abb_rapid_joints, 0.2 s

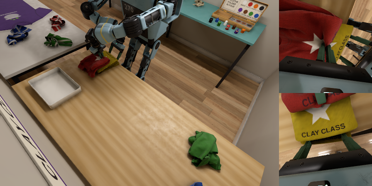R joints 83 5 -118 115 -150 94 -56, 318 3 35, 53 -3 -85, -4 -100 1, 96. L joints 100 3 -114 73 108 -71 -26, 422 -13 72, -28 0 -96, -96 1 28, 6. Torso joints 484. Base. Camera 977 811 844, -51 -37 -78, -68 73 10
T_ROB_R: MoveAbsJ [83.1,5.4,-117.5,115.3,-149.8,93.6,-55.5], vmax, fine, tool0;
T_ROB_R: g_MoveTo 95.9;
T_ROB_L: MoveAbsJ [99.6,2.7,-114.0,72.6,108.0,-71.2,-25.7], vmax, fine, tool0;
T_ROB_L: g_MoveTo 6.4;
Set_torso [483.9];
Set_base [0.0,0.0,0.0];

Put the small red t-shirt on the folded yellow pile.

T_ROB_R: MoveAbsJ [83.7,6.4,-118.5,113.8,-151.9,91.2,-56.2], vmax, fine, tool0;
T_ROB_R: g_MoveTo 96.0;
T_ROB_L: MoveAbsJ [99.3,2.5,-113.6,71.3,108.8,-72.1,-26.8], vmax, fine, tool0;
T_ROB_L: g_MoveTo 5.6;
Set_base [0.1,-0.1,0.0];
